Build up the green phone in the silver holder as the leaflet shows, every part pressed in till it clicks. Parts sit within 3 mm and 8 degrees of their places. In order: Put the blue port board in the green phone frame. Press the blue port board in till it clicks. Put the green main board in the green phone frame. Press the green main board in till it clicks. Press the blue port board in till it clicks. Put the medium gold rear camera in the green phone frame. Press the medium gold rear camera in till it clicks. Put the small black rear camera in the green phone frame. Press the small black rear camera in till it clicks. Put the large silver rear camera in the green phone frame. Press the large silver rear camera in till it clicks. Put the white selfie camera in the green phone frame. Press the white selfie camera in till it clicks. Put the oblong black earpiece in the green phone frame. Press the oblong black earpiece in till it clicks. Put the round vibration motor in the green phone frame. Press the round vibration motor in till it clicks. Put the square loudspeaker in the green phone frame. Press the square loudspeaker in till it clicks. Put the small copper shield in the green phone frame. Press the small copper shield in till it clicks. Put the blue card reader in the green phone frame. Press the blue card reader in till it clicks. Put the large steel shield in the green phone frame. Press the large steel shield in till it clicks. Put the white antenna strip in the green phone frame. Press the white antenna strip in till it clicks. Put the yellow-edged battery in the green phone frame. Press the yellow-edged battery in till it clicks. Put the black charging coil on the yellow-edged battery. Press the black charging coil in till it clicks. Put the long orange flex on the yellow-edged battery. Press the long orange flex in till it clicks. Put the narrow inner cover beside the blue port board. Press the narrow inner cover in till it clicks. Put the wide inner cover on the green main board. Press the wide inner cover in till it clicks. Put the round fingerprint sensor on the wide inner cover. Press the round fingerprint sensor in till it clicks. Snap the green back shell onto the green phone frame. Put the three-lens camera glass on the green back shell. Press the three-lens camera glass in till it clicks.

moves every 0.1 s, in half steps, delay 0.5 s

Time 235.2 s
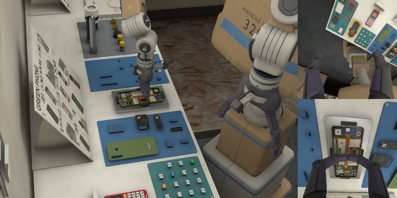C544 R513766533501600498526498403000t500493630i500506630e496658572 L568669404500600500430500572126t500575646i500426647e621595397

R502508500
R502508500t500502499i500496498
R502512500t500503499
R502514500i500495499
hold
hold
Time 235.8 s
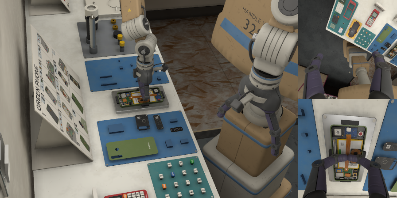C544 R513769533501600498526498403000t500493629i500506630e497660571 L568669404500600500430500572126t500575646i500426647e621595397

R502504500
R502496500t500500501i500499501
R502486500t500495502i500504502
R502476498500496500500t500492502i500508502
R508474490500484498500t500487501i500514501
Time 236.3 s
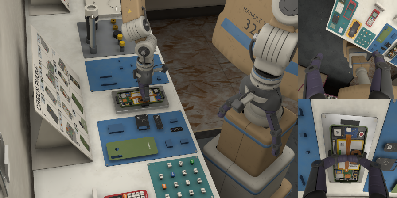C544 R513770533501600498526498403000t500493627i500506628e497660571 L568669404500600500430500572126t500575646i500426647e621595397

R515482479503468497500
R520488467505452495500
R522488458506438491500e478508432
R525490452508428490500e479510411
R525492450510424492500e483512400
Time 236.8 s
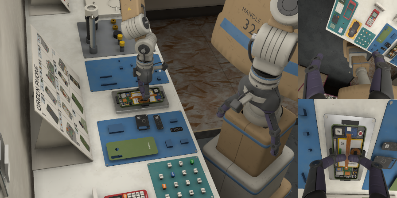C544 R513767533501600498528498404007t500487630i500511630e497659572 L567669405500600500430500572126t500575646i500426647e621595397

R528496449512424494500
R528498447512424494500
R528502449513426497500
R528504449513424499500
R528504455512430501500
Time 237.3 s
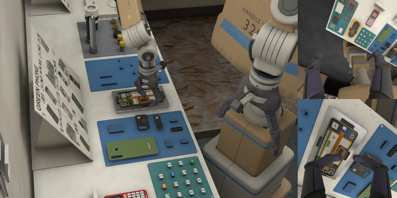C544 R518765523507600505572499430025t500479630i500520631e493660559 L567669404500600500430500572126t500575646i500426647e621595397

R525506461510442500500
R519506471508456502500
R515506479506468501500
R509502488504480501500
R506502493502490500500
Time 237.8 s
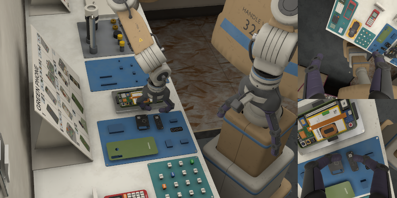C544 R524765510502598520600499492025t500479630i500521631e494665530 L568669404500600500430500572126t500575646i500426647e621595397

hold
hold
hold
hold
hold
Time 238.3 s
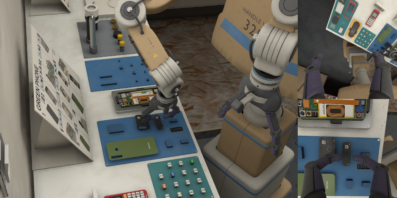C544 R527767504495597525597500523025t500479630i500521631e500668514 L568669404500600500430500572126t500575646i500426647e621595397

R500506500500500502500e504500493
R498514502
R500516502
R502512502
R502508500
R502504500
hold
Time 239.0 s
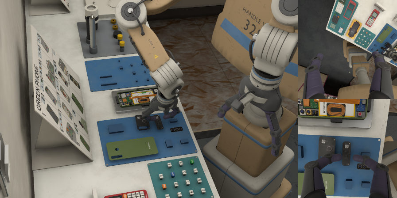C544 R527768504494597525597500524025t500479630i500521631e501668513 L568669404500600500430500572126t500575646i500426647e621595397

hold
R502498500t500506500i500495500
hold
Ri500495500
Rt500500499i500498499
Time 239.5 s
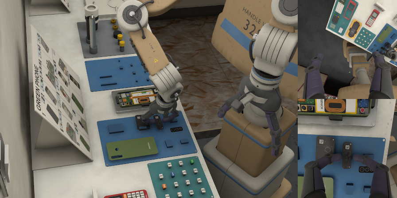C544 R527772504494597525597500524025t500479630i500521631e502670513 L568669404500600500430500572126t500575646i500426647e621595397

Rt500502498i500495497
hold
Rt500503499
hold
hold
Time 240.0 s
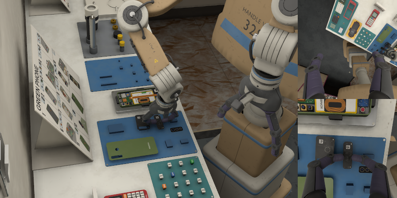C544 R527772504494597525597500524018t500483630i500518631e502670513 L568669404500600500430500572126t500575646i500426647e621595397

R502490500t500504498
R502482500
R502474500
R501472504
R500474527
